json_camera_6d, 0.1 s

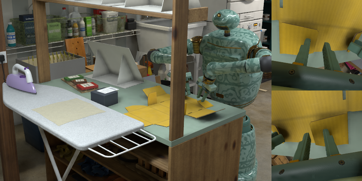R 307 17 2377, 23 97 1, -57 12 81, 28. L 380 43 2289, -23 78 58, -57 -59 57, 28. Base. Camera 1614, 0 -95 -31
{"right": {"position": [0.307, 0.017, 2.377], "rotation": [-0.789, 0.194, -0.584, -0.571, 0.124, 0.812], "gripper": 0.028}, "left": {"position": [0.380, 0.043, 2.289], "rotation": [-0.788, 0.200, -0.582, -0.572, -0.590, 0.570], "gripper": 0.028}, "base": [0.000, 0.000, 0.000]}

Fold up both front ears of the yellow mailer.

{"right": {"position": [0.309, 0.026, 2.378], "rotation": [-0.788, 0.193, -0.585, -0.569, 0.135, 0.811], "gripper": 0.028}, "left": {"position": [0.378, 0.051, 2.294], "rotation": [-0.787, 0.198, -0.584, -0.569, -0.601, 0.562], "gripper": 0.028}, "base": [0.000, 0.000, 0.000]}
